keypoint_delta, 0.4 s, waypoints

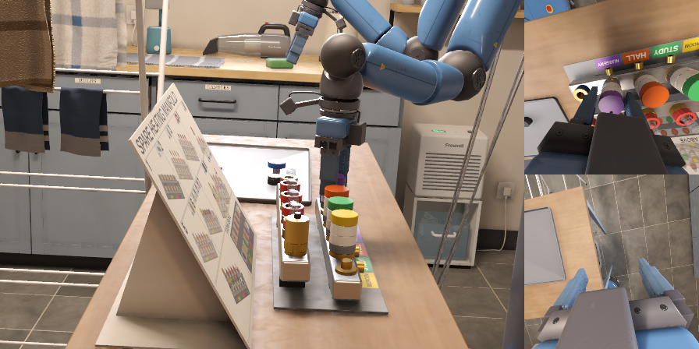R 94 265 2186, -34 94 1, 2 0 100, 94. L 142 380 1333, 0 100 0, -38 0 -92, 49. Base. Camera 1338, 1 27 96, 100 -5 0

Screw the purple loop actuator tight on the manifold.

R500500500 L500500500515500537484500463 B500500500
